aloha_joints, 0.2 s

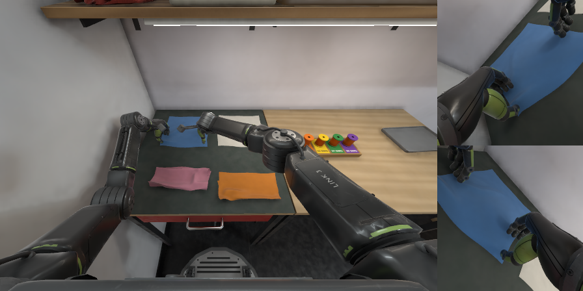R joints 75 -8 -98 39 -126 45 -129, 651 83 849, 4 0 -100, 97 24 4, 39, tips 15 20 124, 21 74 125, 4 74 125, -12 74 122, -28 76 109. L joints 41 13 -1 63 24 -67 -21, 655 281 848, 4 -1 -100, -97 25 -4, 39, tips 15 -20 124, 21 -74 125, 4 -74 125, -12 -75 122, -28 -77 109. Torso joints 448. Base. Head 0 49. Camera 103 2 1414, 66 0 -75, 0 -100 0
[0.723, 0.230, -0.017, 1.094, 0.419, -1.175, -0.362, 0.41, 0.015, -0.020, 0.124, 0.021, -0.074, 0.125, 0.004, -0.074, 0.125, -0.012, -0.075, 0.122, -0.028, -0.077, 0.109, 1.304, -0.133, -1.710, 0.684, -2.205, 0.784, -2.252, 0.40, 0.015, 0.020, 0.124, 0.021, 0.074, 0.125, 0.004, 0.074, 0.125, -0.012, 0.074, 0.122, -0.028, 0.076, 0.109, 0.448, 0.000, 0.000, 0.000, -0.001, 0.850]

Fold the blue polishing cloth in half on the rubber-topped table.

[0.728, 0.230, -0.018, 1.087, 0.418, -1.172, -0.363, 0.50, 0.015, -0.015, 0.124, 0.021, -0.078, 0.125, 0.004, -0.078, 0.125, -0.012, -0.079, 0.122, -0.028, -0.081, 0.109, 1.303, -0.137, -1.708, 0.672, -2.203, 0.776, -2.257, 0.49, 0.015, 0.016, 0.124, 0.021, 0.078, 0.125, 0.004, 0.078, 0.125, -0.012, 0.079, 0.122, -0.028, 0.081, 0.109, 0.448, 0.000, 0.000, 0.000, -0.002, 0.850]
